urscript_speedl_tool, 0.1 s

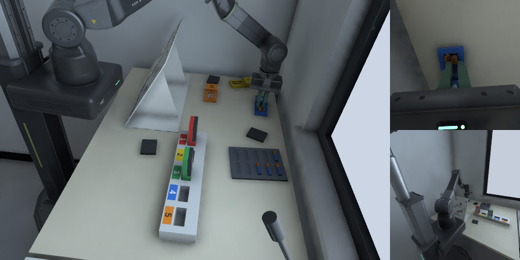R 291 640 943, 0 100 0, -99 0 17, 9. Base. Camera 675, 3 64 77, 100 -5 0

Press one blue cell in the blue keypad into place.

speedl(in_tool([-0.005, 0.001, 0.015, 0.00, 0.00, 0.00]), a=5)
rq_move(255)
set_base([0.000, 0.000, 0.00])
